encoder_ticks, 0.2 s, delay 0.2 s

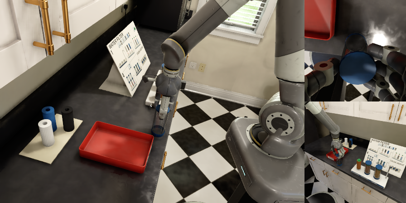R joints 45 16 6 131 -13 39 53, 361 -252 1053, 0 0 -100, -17 -99 0, 52, tips 0 -35 175, 30 27 177, 0 40 179, -30 25 176. Torso joints 891. Camera 518 470 1640, -12 -79 -60, -99 4 14
2561,2232,2113,3535,1898,2490,2646,52,0,-35,175,30,27,177,0,40,179,-30,25,176,891

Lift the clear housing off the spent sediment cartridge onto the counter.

2560,2241,2111,3536,1901,2478,2648,38,0,-7,166,30,18,174,0,14,173,-30,17,174,890
